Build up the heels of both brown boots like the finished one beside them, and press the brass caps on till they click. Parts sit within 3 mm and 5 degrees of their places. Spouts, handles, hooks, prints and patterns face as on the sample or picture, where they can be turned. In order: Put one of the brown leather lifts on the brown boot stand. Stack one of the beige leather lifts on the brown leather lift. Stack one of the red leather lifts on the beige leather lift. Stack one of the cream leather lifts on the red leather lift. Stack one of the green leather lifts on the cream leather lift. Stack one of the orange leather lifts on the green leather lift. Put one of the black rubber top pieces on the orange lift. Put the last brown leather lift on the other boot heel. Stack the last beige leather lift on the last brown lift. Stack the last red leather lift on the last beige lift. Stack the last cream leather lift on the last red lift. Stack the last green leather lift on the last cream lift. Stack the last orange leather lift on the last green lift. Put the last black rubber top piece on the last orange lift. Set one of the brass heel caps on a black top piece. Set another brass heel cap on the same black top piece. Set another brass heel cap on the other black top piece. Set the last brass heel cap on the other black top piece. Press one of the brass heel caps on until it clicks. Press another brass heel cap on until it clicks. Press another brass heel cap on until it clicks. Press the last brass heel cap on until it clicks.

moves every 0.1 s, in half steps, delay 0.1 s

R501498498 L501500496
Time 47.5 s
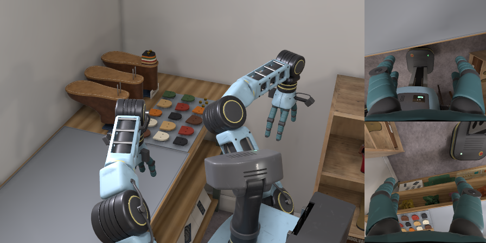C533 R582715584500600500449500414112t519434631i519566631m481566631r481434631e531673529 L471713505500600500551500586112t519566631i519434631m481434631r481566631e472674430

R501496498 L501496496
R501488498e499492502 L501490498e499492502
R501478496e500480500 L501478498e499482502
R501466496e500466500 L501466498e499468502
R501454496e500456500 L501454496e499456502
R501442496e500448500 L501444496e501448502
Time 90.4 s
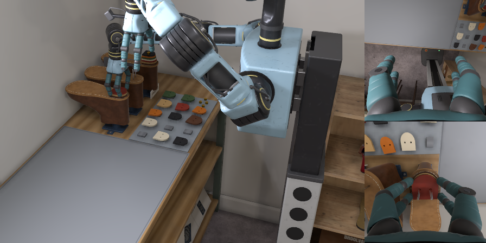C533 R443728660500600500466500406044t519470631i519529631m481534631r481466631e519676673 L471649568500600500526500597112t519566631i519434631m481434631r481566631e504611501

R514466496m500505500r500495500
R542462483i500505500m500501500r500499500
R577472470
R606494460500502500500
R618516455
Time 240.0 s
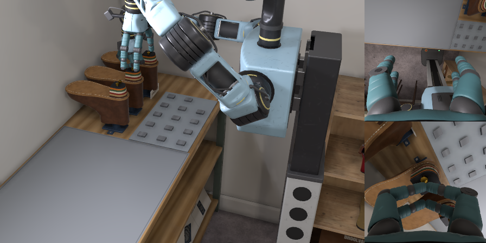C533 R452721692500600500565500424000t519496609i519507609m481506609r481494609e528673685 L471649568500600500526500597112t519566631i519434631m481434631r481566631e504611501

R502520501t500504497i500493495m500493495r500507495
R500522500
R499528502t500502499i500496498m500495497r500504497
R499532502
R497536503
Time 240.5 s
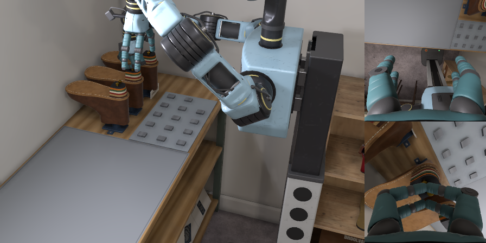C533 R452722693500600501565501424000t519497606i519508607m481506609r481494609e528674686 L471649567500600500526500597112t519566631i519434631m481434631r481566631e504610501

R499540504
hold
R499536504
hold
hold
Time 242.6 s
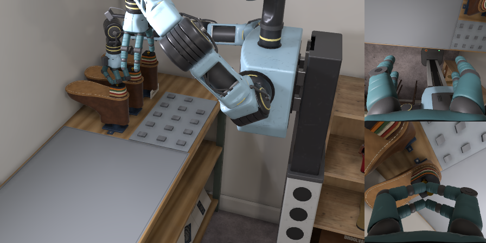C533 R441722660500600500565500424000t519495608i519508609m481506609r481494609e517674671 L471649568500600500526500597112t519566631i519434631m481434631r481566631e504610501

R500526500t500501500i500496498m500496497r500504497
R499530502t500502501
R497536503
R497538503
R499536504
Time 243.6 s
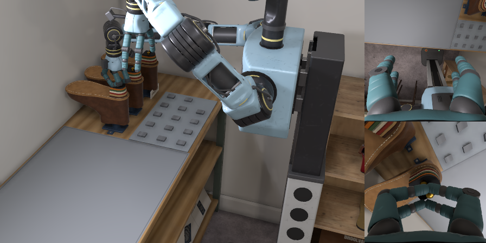C533 R441724659500600502565501424000t519499602i519509606m481506609r481494609e516674669 L471649567500600500526500597112t519566631i519434631m481434631r481566631e504611501

hold
R499510507
R499492504
R495476493
R494468479
R494476469
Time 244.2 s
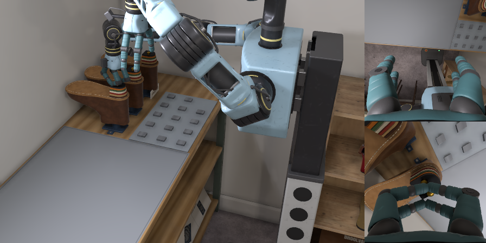C533 R440723659500600501565501424000t519497607i519509609m481506609r481494609e516674669 L470649568500600500526500597112t519566631i519434631m481434631r481566631e504611501

R497492466t500502499i500493496m500495496r500506496
R500508474m500494496
R500518487i500492495m500493495r500507495
R500522497t500503498
R499522502i500492494m500492495r500508495
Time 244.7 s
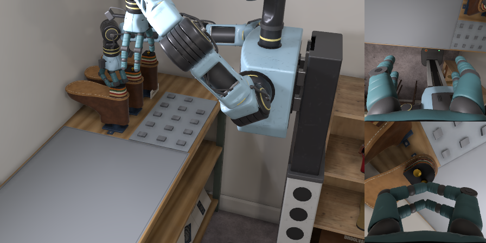C533 R439722654500600500565500424000t519497608i519508609m481506609r481494609e515673667 L471649568500600500526500597112t519566631i519434631m481434631r481566631e504610501

R500526503t500501500i500495497m500495497r500505497
R499530504m500496497
R497532503m500495497
R497536503
Rm500495497
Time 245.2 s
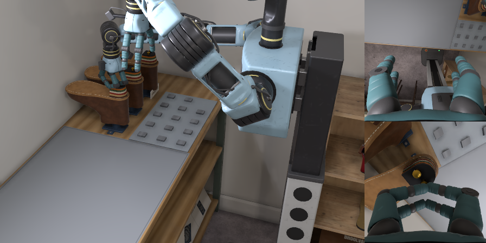C533 R439724654500600501565501424000t519498604i519508608m481506609r481494609e514673666 L471649567500600500526500597112t519566631i519434631m481434631r481566631e504610501

hold
R499532504497500500500
hold
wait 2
R497512503t499497509i500498505m500499502r500501502
R497494503t499479525i500518522m500519519r500481519
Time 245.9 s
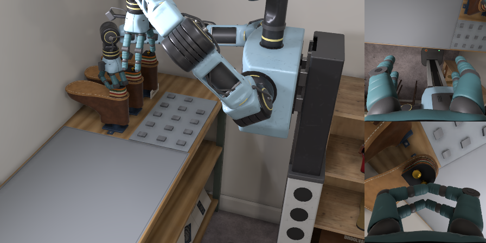C533 R439724654501600501565501424000t519498603i519509607m481506609r481494609e513673665 L471649567500600500526500597112t519566631i519434631m481434631r481566631e504611501

R497472503t498455530i500547526m500549523r500451523
R500456503t499437525i500554518m500556516r500443516
R508456506497508503500t500434515i500543504m500543504
R521460512498514506500t501444501i500522498
R544458510497524510500t501484496m500509498
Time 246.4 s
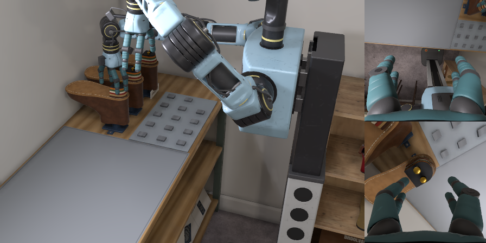C533 R439718654500600501565500424095t518447634i519558633m481557633r481442633e514671666 L471649567500600500526500597112t519566631i519434631m481434631r481566631e504611501

R565466507497532513500t500499500
R574478505497536513500t500504502
R574488505497538510500t500503501e558538561
R570494506497540510500e558534556
R569496508497540510500
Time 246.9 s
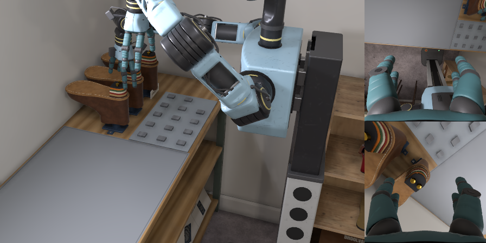C533 R449712656492600500548504413112t518433631i519566631m481566631r481435631e523675680 L471649568500600500526500597112t519566631i519434631m481434631r481566631e504610501

R570496509497540510500
R573496509495540512500
R575498507495540512500
R573500509497540510500
R572502510497540510500
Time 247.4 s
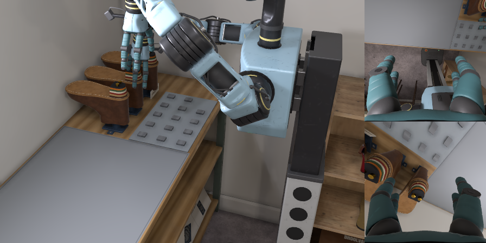C533 R462712657484599501523505403112t519434631i519566631m481566631r481434631e536680690 L471649568500600500526500597112t519566631i519434631m481434631r481566631e504611501

R570504509497540510500
R570506509497540510500
R571506512498540512500
R571508512498540512500
R571508512498540512500
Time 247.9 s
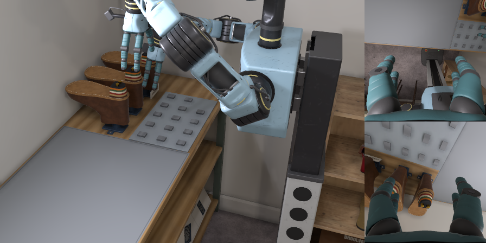C533 R475712660477597504496504400112t519434631i519566631m481566631r481434631e549681697 L471649568500600500526500597112t519566631i519434631m481434631r481566631e504611501

R566510511497538510500
R562510510497534510500
R549508507496526507500
R535506505499520504500
R520502504
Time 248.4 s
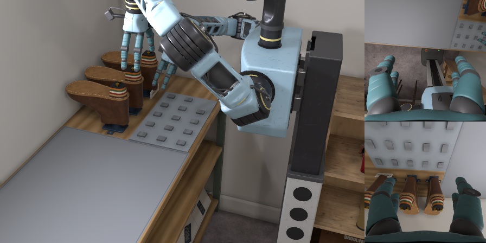C533 R487714662471595509472501404112t519434631i519566631m481566631r481434631e562679702 L471649568500600500526500597112t519566631i519434631m481434631r481566631e504611501

hold
hold
hold
hold
hold
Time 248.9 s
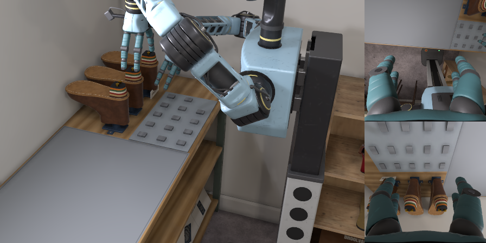C533 R489715663471595510467500406112t519434631i519566631m481566631r481434631e564678703 L471649568500600500526500597112t519566631i519434631m481434631r481566631e504611501

hold
hold
hold
hold
hold
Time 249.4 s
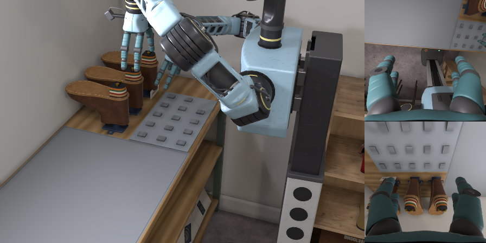C533 R489715663471595510467500406112t519434631i519566631m481566631r481434631e564678703 L471649568500600500526500597112t519566631i519434631m481434631r481566631e504611501

hold
hold
hold
hold
hold
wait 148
done
